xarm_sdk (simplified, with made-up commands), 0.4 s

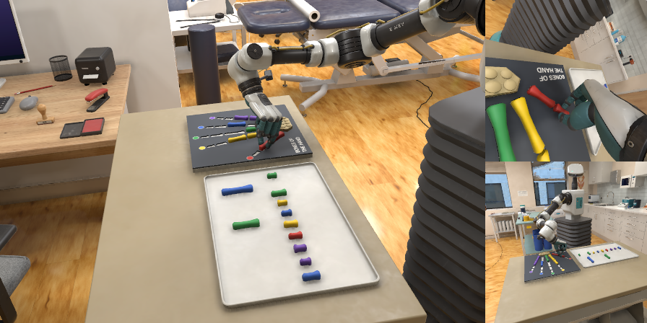R 389 -463 834, 25 9 -96, -33 94 0, 2, tips 15 34 124, 16 57 126, 6 45 63, -10 42 56, -22 42 51. Base. Camera 957 502 1458, -39 -76 -52, -87 48 -6
arm.set_servo_cartesian([389.2, -463.3, 833.6, -179.9, 15.4, -160.7])
arm.set_gripper_position(19)
arm.move_thumb(15.0, 34.2, 124.3)
arm.move_index(15.9, 57.2, 125.6)
arm.move_middle(6.3, 45.4, 62.7)
arm.move_ring(-9.8, 42.3, 56.2)
arm.move_little(-22.0, 41.7, 51.0)
base.move(0.0, 0.0, 0.0)

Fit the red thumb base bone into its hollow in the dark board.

arm.set_servo_cartesian([389.5, -463.0, 832.8, -179.9, 15.4, -160.7])
arm.set_gripper_position(120)
arm.move_thumb(15.0, 27.8, 124.3)
arm.move_index(14.8, 68.3, 125.2)
arm.move_middle(6.3, 44.4, 66.7)
arm.move_ring(-9.8, 41.3, 60.2)
arm.move_little(-22.0, 40.7, 54.0)
base.move(0.0, 0.1, 0.0)
